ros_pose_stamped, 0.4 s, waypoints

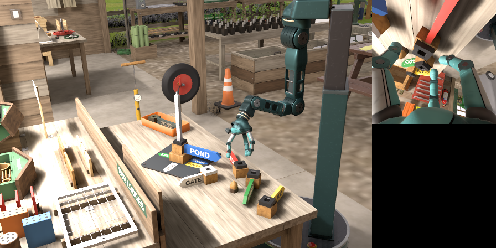R 243 313 94, -25 43 -87, -86 -51 0, 65, tips 0 -80 153, 18 11 153, -19 11 153. Base. Camera -89 1878 892, 34 -86 -38, -94 -35 -5
pose: {position: {x: 0.2428, y: 0.3133, z: 0.0940}, orientation: {x: -0.839, y: 0.478, z: 0.225, w: 0.128}}
gripper: {position: 0.0654}
thumb: {thumb_x: 0.0000, thumb_y: -0.0796, thumb_z: 0.1525}
index: {index_x: 0.0184, index_y: 0.0106, index_z: 0.1527}
middle: {middle_x: -0.0192, middle_y: 0.0111, middle_z: 0.1528}
base: {forward: 0.0000, left: 0.0000, turn_left: 0.000}

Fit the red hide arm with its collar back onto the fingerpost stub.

pose: {position: {x: 0.2372, y: 0.3347, z: 0.0279}, orientation: {x: -0.835, y: 0.485, z: 0.225, w: 0.129}}
gripper: {position: 0.0657}
thumb: {thumb_x: 0.0000, thumb_y: -0.0796, thumb_z: 0.1527}
index: {index_x: 0.0183, index_y: 0.0110, index_z: 0.1526}
middle: {middle_x: -0.0189, middle_y: 0.0107, middle_z: 0.1528}
base: {forward: 0.0001, left: 0.0000, turn_left: 0.000}
